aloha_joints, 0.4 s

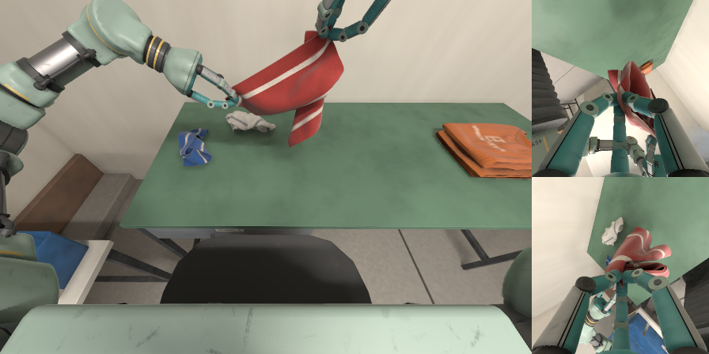R joints 130 37 -86 101 -108 100 38, 509 -116 1276, 53 26 -81, -85 8 -53, 3, tips 0 -7 148, 8 6 145, -9 8 147. L joints 95 46 -76 94 -74 74 22, 529 86 1132, 6 -81 -59, 99 -1 12, 0, tips 0 11 148, 5 -4 148, -5 -5 148. Torso joints 336. Base. Head 0 52. Camera 101 1 1363, 61 0 -79, 0 -100 0
[1.653, 0.799, -1.325, 1.644, -1.291, 1.296, 0.378, 0.00, 0.000, 0.011, 0.148, 0.005, -0.004, 0.148, -0.005, -0.005, 0.148, 2.263, 0.652, -1.499, 1.766, -1.877, 1.741, 0.667, 0.02, 0.000, -0.007, 0.148, 0.008, 0.006, 0.145, -0.009, 0.008, 0.147, 0.336, 0.000, 0.000, 0.000, 0.000, 0.909]

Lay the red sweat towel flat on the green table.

[1.850, 0.820, -1.379, 1.756, -1.472, 1.321, 0.615, 0.38, 0.000, -0.025, 0.121, -0.036, 0.021, 0.103, 0.034, 0.019, 0.105, 2.127, 0.776, -1.405, 1.819, -1.801, 1.614, 0.685, 0.31, 0.000, 0.027, 0.121, -0.027, -0.016, 0.110, 0.028, -0.016, 0.109, 0.336, 0.000, 0.000, 0.000, -0.003, 0.908]
